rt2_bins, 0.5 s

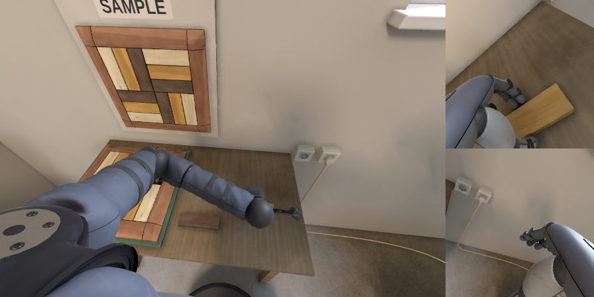R 380 -361 385, 0 0 -100, 100 0 0, 96, tips 15 -12 123, 21 106 124, 4 106 125, -13 107 122, -28 104 102. L 444 46 17, 2 1 -100, -95 -31 -2, 53, tips 15 -13 125, 24 -81 126, 7 -81 126, -10 -40 66, -22 -39 60. Base. Head 24 47. Camera 123 32 655, 62 28 -73, 41 -91 0

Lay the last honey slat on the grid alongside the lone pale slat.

0 128 128 128 128 128 128 0 128 128 128 128 128 128 128 128 128 128 128 128 128 128 128 128 128 127 128 128 128 178 128 121 127 128 135 128 128 135 128 128 128 128 128 128 128 128 128 128 128 128
